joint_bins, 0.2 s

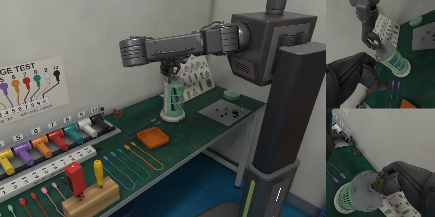R joints 84 7 -103 85 50 -56 67, 541 106 1081, -1 0 -100, 89 45 -1, 11, tips 12 28 104, 20 52 105, 5 50 105, -8 36 49, -18 35 44. L joints 72 73 -93 131 49 -47 41, 431 204 1096, 0 -2 -100, -86 50 -1, 23, tips 13 -15 104, 13 -64 105, 6 -37 62, -8 -33 55, -18 -33 50. Torso joints 917. Base. Camera -588 836 1582, 76 -45 -48, -50 -87 2

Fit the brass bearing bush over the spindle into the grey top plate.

128 128 128 127 128 128 128 0 128 128 128 128 128 128 128 128 128 128 128 128 128 128 128 128 128 128 128 128 128 127 74 128 128 128 128 128 128 128 128 128 128 128 128 128 128 128 128 128 128 128
